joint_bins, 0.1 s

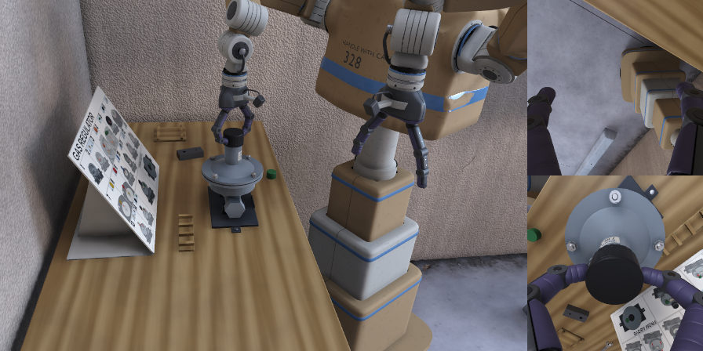R joints 111 9 -115 85 -70 22 153, 428 -140 200, 0 0 -100, 98 21 0, 46, tips 0 -32 133, 0 30 132. L joints 137 32 -126 100 -75 36 -120, 398 294 321, 0 0 -100, 0 -100 0, 126, tips 0 75 146, 0 -74 147. Torso joints 552. Base. Camera 1068 724 714, -57 -66 -49, -77 63 5

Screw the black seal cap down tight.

130 127 123 129 132 131 96 90 128 125 130 128 132 130 128 128 128 128 128 128 128 255 128 128 128 128 128 128 128 128 128 128
